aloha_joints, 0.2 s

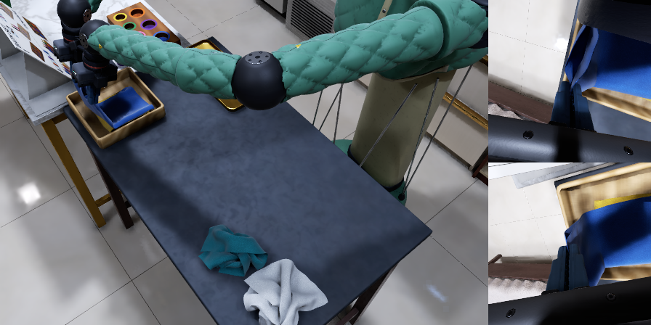R joints 89 55 -100 90 -97 61 120, 910 -395 159, 30 11 -95, -95 -10 -31, 2. L joints 90 -4 -104 65 78 -70 -10, 898 -288 158, 32 -3 -95, -94 -12 -31, 2. Torso joints 726. Base. Camera 992 712 1104, -30 -50 -81, -86 51 0
[1.574, -0.076, -1.810, 1.134, 1.358, -1.214, -0.167, 0.02, 1.555, 0.955, -1.750, 1.567, -1.688, 1.062, 2.102, 0.02, 0.726, 0.000, 0.000, 0.000]

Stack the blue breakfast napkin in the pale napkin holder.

[1.572, -0.064, -1.813, 1.195, 1.338, -1.222, -0.116, 0.00, 1.547, 0.988, -1.751, 1.619, -1.704, 1.060, 2.125, 0.00, 0.726, 0.000, 0.000, 0.000]
